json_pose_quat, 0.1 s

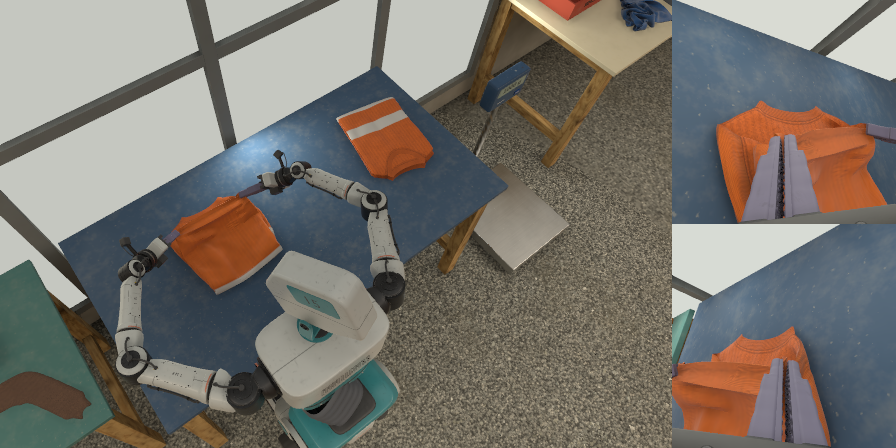R 715 -133 67, 47 69 -55, 7 -65 -76, 4. L 695 154 94, 49 -67 -56, -13 -70 71, 3. Base. Camera -288 250 1684, 38 -31 -87, -60 -80 3
{"right": {"position": [0.715, -0.133, 0.067], "rotation": [0.413, -0.878, 0.071, -0.232], "gripper": 0.004}, "left": {"position": [0.695, 0.154, 0.094], "rotation": [0.388, 0.883, 0.039, 0.262], "gripper": 0.003}, "base": [0.000, 0.000, 0.000]}

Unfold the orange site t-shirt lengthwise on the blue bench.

{"right": {"position": [0.720, -0.133, 0.057], "rotation": [0.435, -0.869, 0.113, -0.207], "gripper": 0.001}, "left": {"position": [0.697, 0.154, 0.089], "rotation": [0.407, 0.878, 0.067, 0.243], "gripper": 0.001}}
